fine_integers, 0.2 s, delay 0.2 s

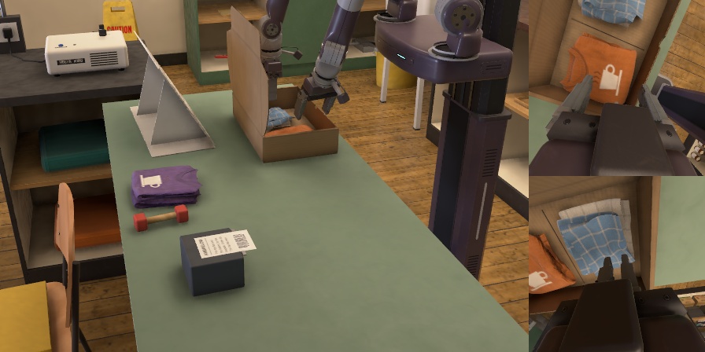R 453 -232 82, 0 -1 -100, 2 -100 1, 18. L 388 6 111, 11 -42 -90, -97 -23 -1, 84. Base. Camera 926 1670 815, -20 -86 -47, -97 23 -1
45265,-23229,8205,31349,376,-28,1773,38793,605,11132,22134,-17628,5107,8395,0,0,0

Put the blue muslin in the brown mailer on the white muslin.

43451,-21027,8897,31330,393,-22,973,38806,620,11137,22134,-17625,5114,8395,0,-19,0
